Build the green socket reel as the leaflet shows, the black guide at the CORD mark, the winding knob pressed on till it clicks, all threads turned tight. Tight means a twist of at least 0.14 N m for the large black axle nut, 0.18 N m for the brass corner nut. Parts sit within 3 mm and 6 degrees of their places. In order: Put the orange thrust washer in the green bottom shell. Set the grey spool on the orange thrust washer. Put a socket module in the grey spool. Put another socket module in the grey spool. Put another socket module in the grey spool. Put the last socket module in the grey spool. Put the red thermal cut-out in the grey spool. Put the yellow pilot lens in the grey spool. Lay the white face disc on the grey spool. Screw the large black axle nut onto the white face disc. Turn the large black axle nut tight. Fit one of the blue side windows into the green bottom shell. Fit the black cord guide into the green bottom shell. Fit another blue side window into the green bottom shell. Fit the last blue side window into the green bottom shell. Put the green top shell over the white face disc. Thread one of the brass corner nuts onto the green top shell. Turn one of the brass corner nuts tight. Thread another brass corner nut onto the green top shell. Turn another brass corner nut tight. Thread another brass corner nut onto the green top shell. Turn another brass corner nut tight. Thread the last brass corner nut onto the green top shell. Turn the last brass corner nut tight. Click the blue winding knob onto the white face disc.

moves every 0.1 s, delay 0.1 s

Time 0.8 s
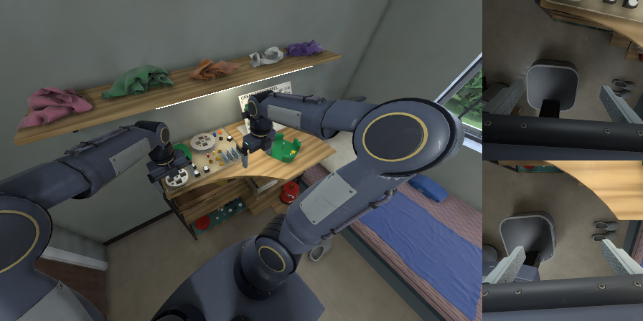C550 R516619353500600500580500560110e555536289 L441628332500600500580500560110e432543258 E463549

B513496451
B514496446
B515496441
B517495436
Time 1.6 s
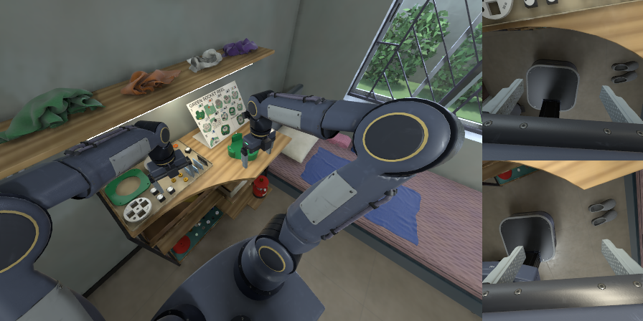C549 R516619353500600500580500560110e556536289 L441628332500600500580500560110e432543258 E463549

B521493417
B522493416
B522493415
B523493411
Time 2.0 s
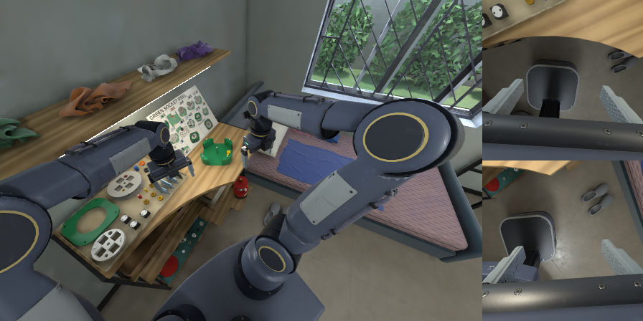C549 R516619353500600500580500560110e556536289 L441628332500600500580500560110e432543258 E463549

B523493411
B523493411
B523492410
B523492413
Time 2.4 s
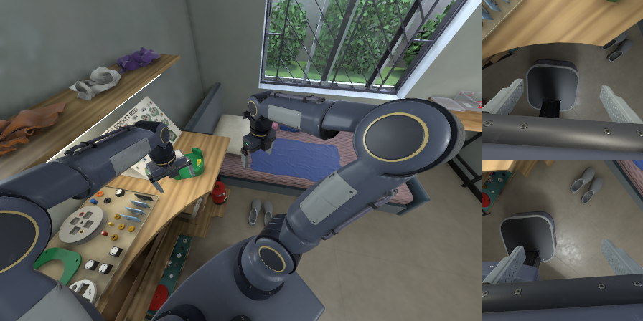C550 R516619353500600500580500560110e556536289 L441628332500600499580500560110e432543258 E463549

B523493413
B522493412
B521493417
B521493417
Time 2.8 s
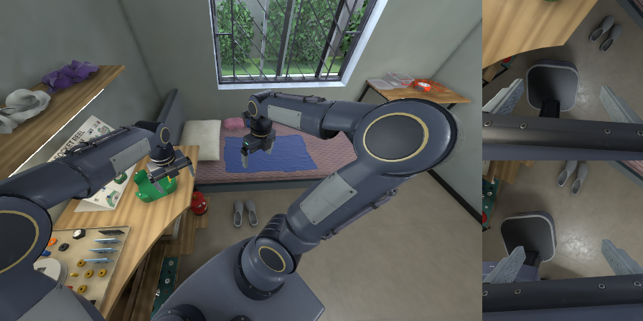C549 R516619353500600500580500560110e556536289 L441628332500600499580500560110e432543258 E463549

B521494419
B520494423
B519494429
B518495432
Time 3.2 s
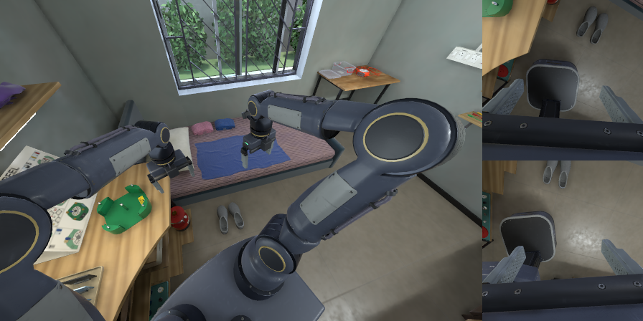C550 R516619353500600500580500560110e556536289 L441628332500600499580500560110e432543258 E463549

B516495436
B515496441
B514496446
B513496452
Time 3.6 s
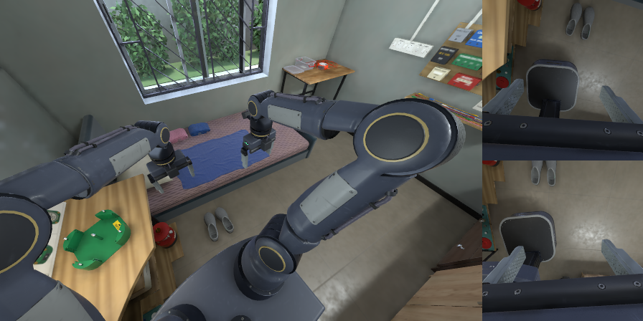C550 R516619353500600500580500560110e556536289 L441628331500600499580500560110e432543258 E463549

B512496456
B510497462
B508498468
B507499474
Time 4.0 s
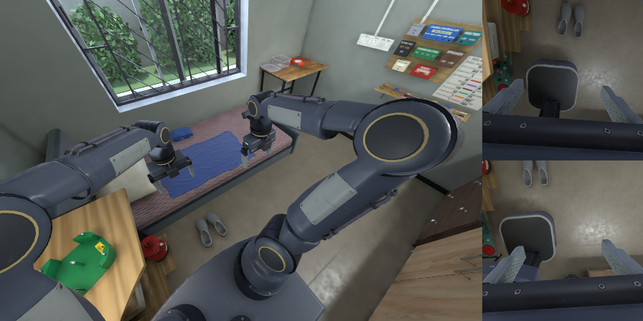C550 R516619353500600500580500560110e556536289 L441628331500600499580500560110e432543258 E463549

B505499481
B503499487
hold
hold
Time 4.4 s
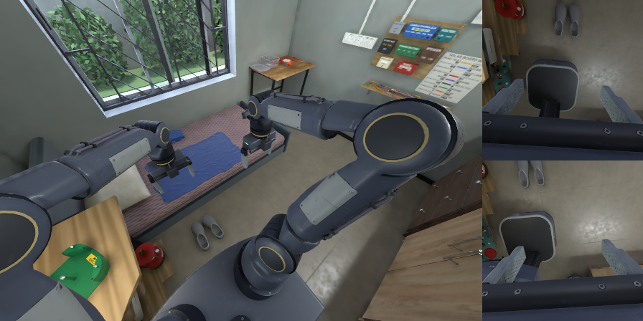C550 R516619353500600500580500560110e555536289 L441628331500600500580500560110e432543258 E463549

hold
hold
R500503499e499503501 L500503499e500504501
R500508499e499508500 L500508499e500509501
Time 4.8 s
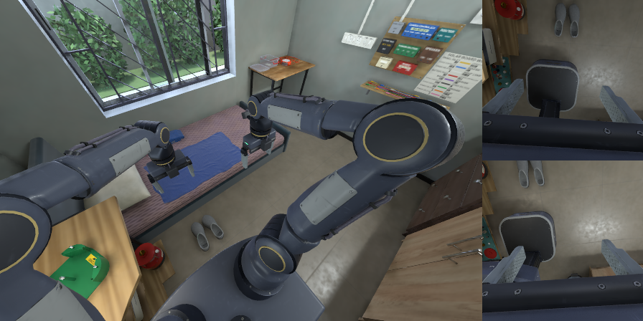C549 R516619353500600500580500560110e556536289 L441628332500600500580500560110e432543258 E463549

R500513498e500514500 L500513498e500514500
R500517498e500519500 L500517498e500518500
R500522498e500521501 L500522499e500522501
R500526499e498521502 L500526499e500523502
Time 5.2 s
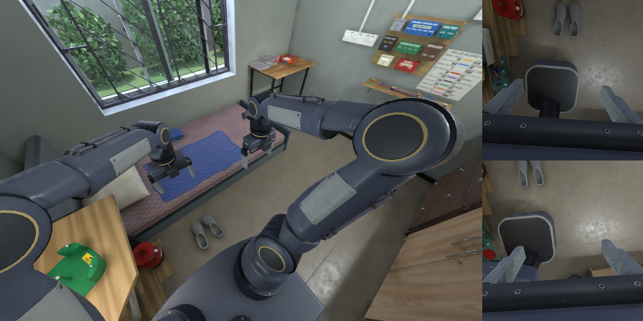C549 R516620353500600500580500560110e555536290 L441629332500600500580500560110e432543259 E463549

R499525499e498520502 L499525499e500522502
R500522498e499521501 L499523498e500522501
R500520498e500522500 L500521498e500522500
R500520499e500522500 L500521498e500522500
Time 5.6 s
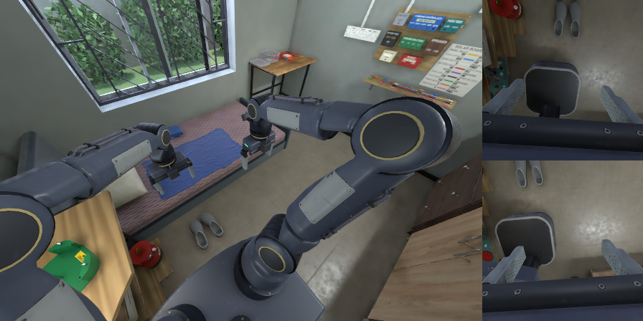C550 R516621353500600500580500560110e555536290 L441630332500600500580500560110e432543259 E463549

R499520499e500522500 L500520499e500522500
R499520499e500521500 L500520499e500522500
R500521499e499522500 L500521499e500522501
R500521499e500522500 L500521499e500522500
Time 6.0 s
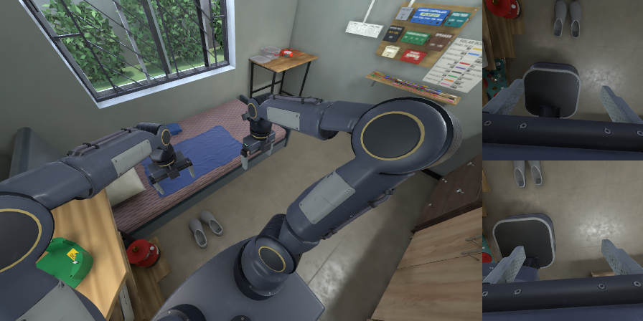C550 R516621353500600500580500560110e555536290 L441630332500600500580500560110e432543259 E463549

R500521499e500522500 L500521499e500522500
R500521498e500522500 L500521498e500522500
R500520498e500522500 L500520498e500522500
R500521499e500522500 L500521499e500522501
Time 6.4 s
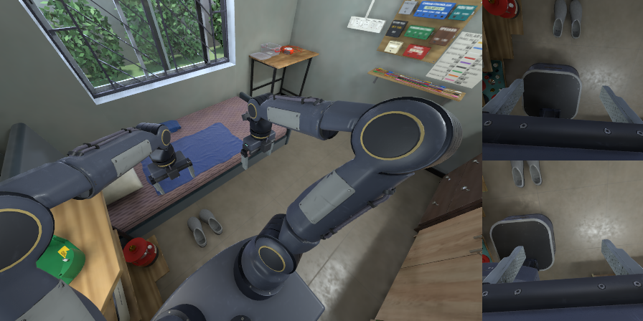C550 R516621353500600500580500560110e555536290 L441630331500600500580500560110e432543259 E463549

R500521499e499522500 L500521499e500522501
R500521499e500522500 L500521499e500523500
R500520499e500522500 L500521499e499522500
R500521499e500522500 L500522499e500523500
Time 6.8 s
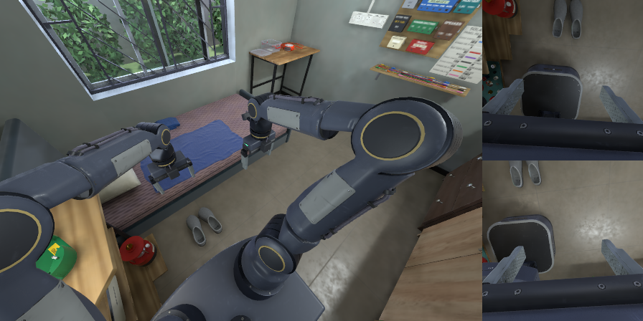C549 R516620353500600500580500560110e555536290 L441630332500600500580500560110e432543259 E463549

R499521498e500522500 L499521499e500522500
R499520498e500521500 L500520499e500521500
R500518499e500522500 L500519499e500521500
R500513499e501521499 L500513499e500520498
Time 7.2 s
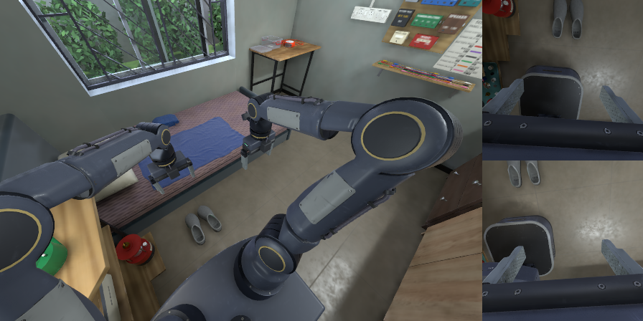C550 R516620353500600500580500560110e555536290 L441630332500600500580500560110e432543259 E463549

R500508499e501515499 L500508498e500513498
hold
R500500499
hold
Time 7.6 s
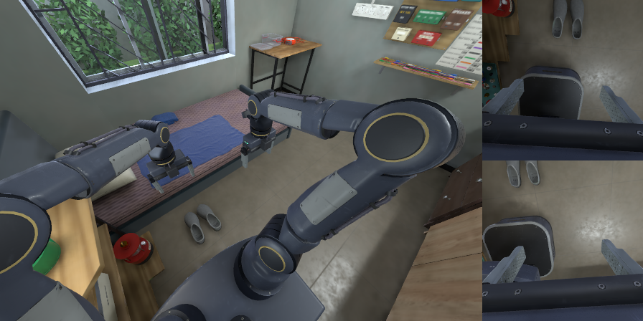C550 R516618353500600500580500560110e556536289 L441628331500600500580500560110e432543258 E463549

hold
L499500499
E502500
E513500
E535499
E563499
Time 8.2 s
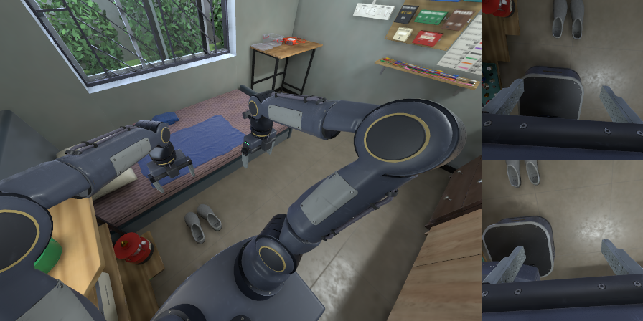C549 R519619352500600500581500558110e557536288 L443628333500600500581500558110e433543260 E464549

E592498
E619498
E642497
E659497
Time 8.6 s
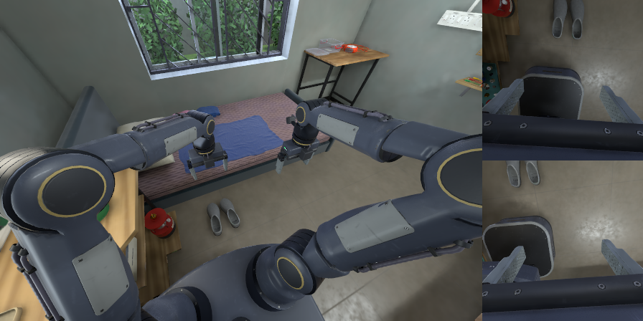C549 R564619336500600500597500523110e575536262 L487628347500600500597500524110e449543283 E486549

E672497
E677497
E676497
E669497
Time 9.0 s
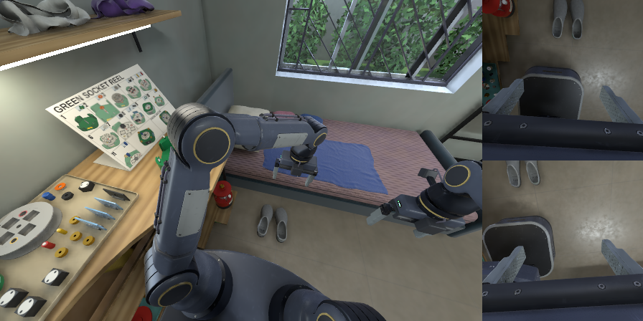C548 R618619268500600500589500454110e579536205 L567628327500600500589500454110e497543303 E527548

E657497
E638498
E613498
E585498
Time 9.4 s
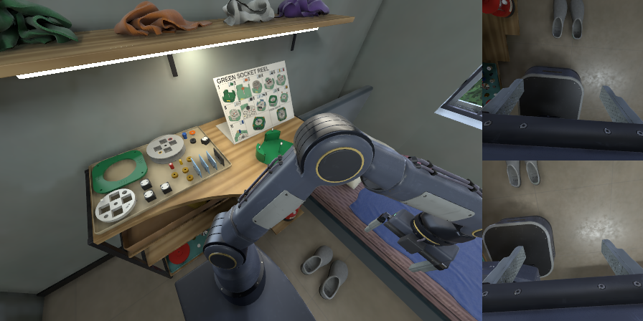C548 R618619188500600500543500410110e548537162 L613629266500600500543500410110e543543290 E565547

E553499
hold
hold
hold
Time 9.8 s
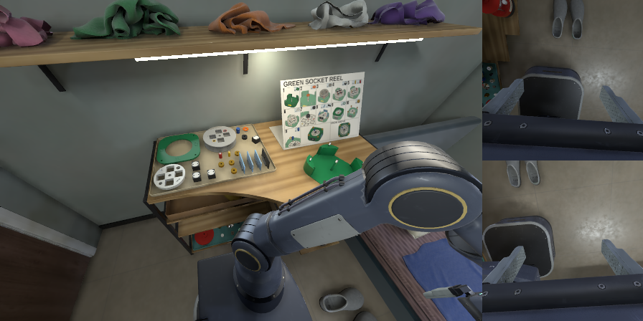C547 R605620162500600500520500402110e531537153 L618629239500600500521500402110e556544278 E578547

hold
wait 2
L499496500
L498490502500500500460
L495477508500498500460
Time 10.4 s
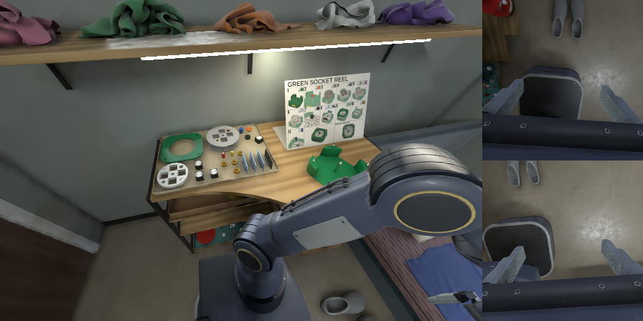C547 R605620161500600500520500402110e531537153 L618628238500600500520500402110e556543278 E578547

L490467518501496499460
L482473532501492499500
L474485545502489499460
L471494551503487499460
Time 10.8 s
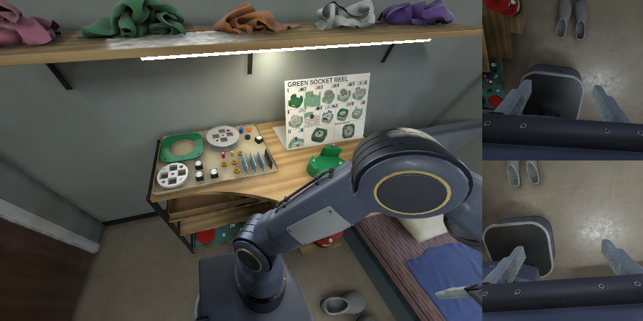C547 R605620161500600500520500402110e531537153 L613618247501600501528501404073e545538286 E578547

L471496552503487499472
L471497551503487499500
L470496552502487499500
L470496552503487499500
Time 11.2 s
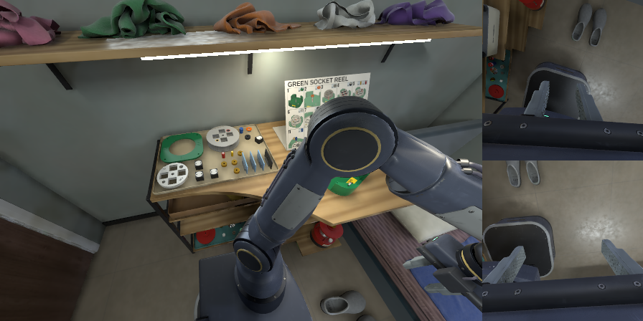C547 R605620161500600500520500402110e531537153 L601616268502600505545504411038e530534298 E578547

L471496553503487499500
L471497551503487499500
L471496552503487498500
L471496551503487499500
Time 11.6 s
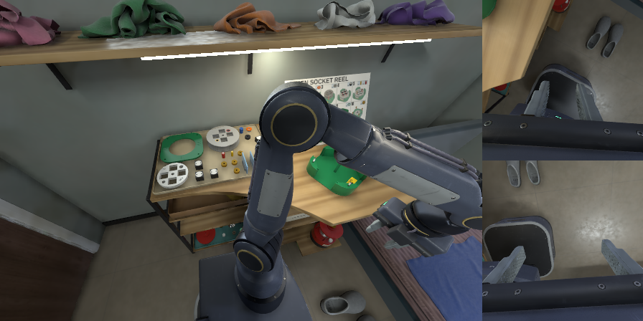C547 R605620161500600500520500402110e531537153 L589615290503600509561505421038e514535308 E578547

L471496550503487499500
L470497552503487499500
L470497551503487499500
L471496550502487499500
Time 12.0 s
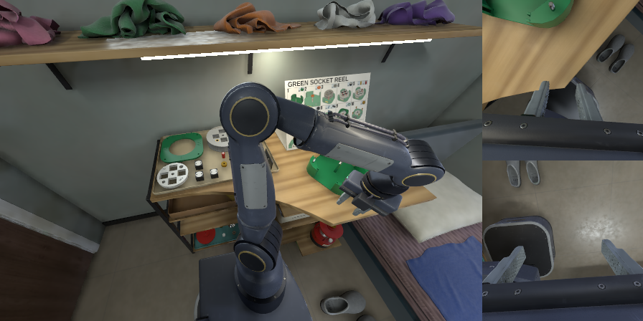C547 R605620161500600500520500402110e531537153 L578614311503599513575507434038e499538313 E578547

L472496550503487499500
L471496552503487499500
L471496550503488499500
L471496551503487498500e478507500
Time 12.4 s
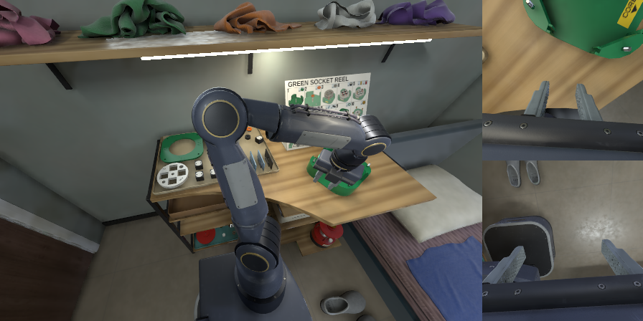C547 R605620161500600500520500402110e531537153 L566612332502599516586507449038e487541314 E578547

L472496550503487499500e483506499
L471496552503487499500
L472496550503488499500
L471496551503488499500
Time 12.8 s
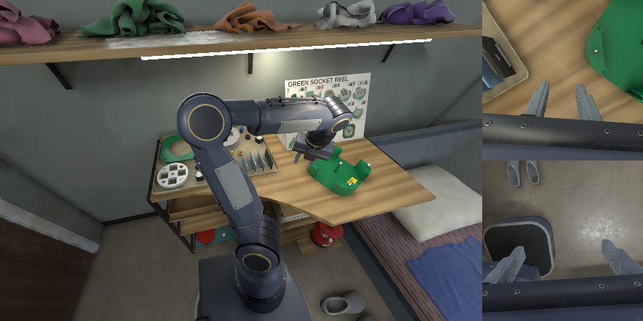C547 R605619161500600500520500402110e531537153 L554611353500598520594506466038e481543313 E578547

L471496551503487499500
L471496550503487499500
L472496550503487498500e511495500
L472496550503487498500e517494502
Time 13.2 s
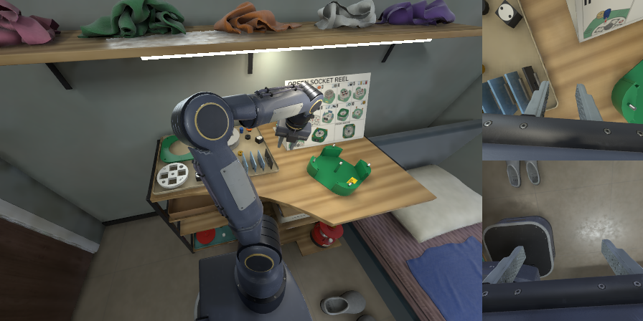C547 R605619161500600500520500402110e531537153 L542609374498597523599506484038e484541311 E578547

L472497550503488499500e527492502
L475497545503489499500
L478497540503490499500
L479495537503490499500e577490497
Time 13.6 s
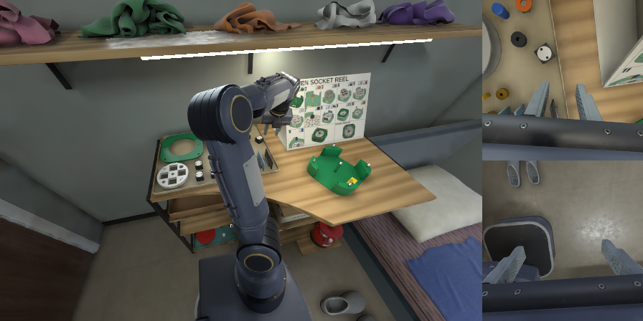C547 R605619161500600500520500402110e531537152 L530609394496597525600503502038e499537311 E578547

L480494537503491499500e583499505
L480497539503491499500
L476498542503490499500
L474497545503488499500
